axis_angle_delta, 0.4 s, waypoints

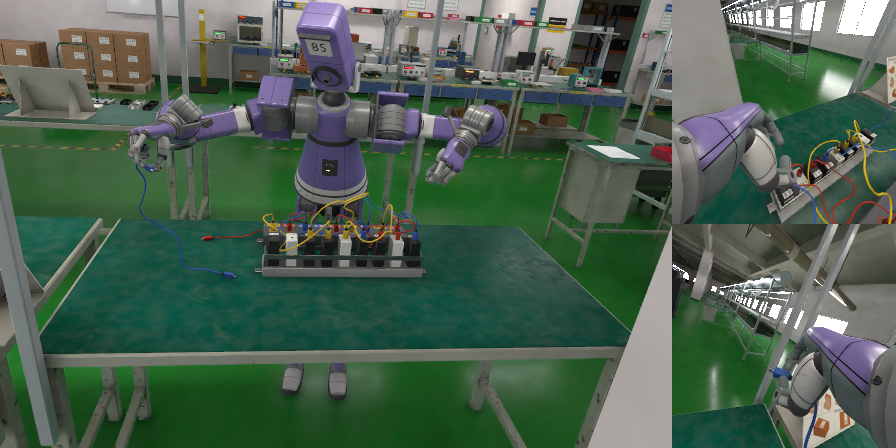R 638 -390 315, 59 -1 -81, 74 -40 55, 2, tips 19 34 106, 19 57 108, 7 46 63, -10 43 56. L 416 279 278, -5 -56 -82, -100 6 2, 9, tips 17 -30 107, 18 -64 108, 6 -43 74, -10 -40 66. Base. Camera 1692 84 692, -91 -3 -40, -6 100 7

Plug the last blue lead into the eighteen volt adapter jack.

right position: -0.8 -0.2 5.4; rotation: -0.42 0.03 0.91 13.8; gripper: 0.0; thumb: 0.0 0.8 -0.4; index: 0.2 -0.8 -0.5; middle: 0.0 0.0 0.0; ring: 0.0 0.1 -0.1
left position: 0.0 0.0 0.0; gripper: 0.9; thumb: 0.0 0.0 0.0; index: 0.0 0.0 0.0; middle: 0.0 0.0 0.0; ring: 0.0 0.0 0.0
base: 0.0 0.0 0.0
